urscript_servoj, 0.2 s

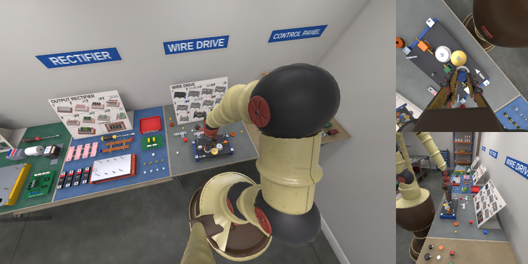R joints -5 -9 39 123 0 27 137, 369 31 953, 0 0 -100, -75 66 0, 24. Torso joints 254. Base. Camera 41 177 1730, 50 -12 -86, -23 -97 0
servoj([-0.0899, -0.1566, 0.6748, 2.1495, -0.0006, 0.4714, 2.3846])
rq_move(208)
set_torso([0.254])
set_base([0.000, 0.000, 0.0000])

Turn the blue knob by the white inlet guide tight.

servoj([-0.0910, -0.1572, 0.6740, 2.1492, -0.0015, 0.4744, 2.7833])
rq_move(220)
set_base([0.000, 0.000, -0.0001])
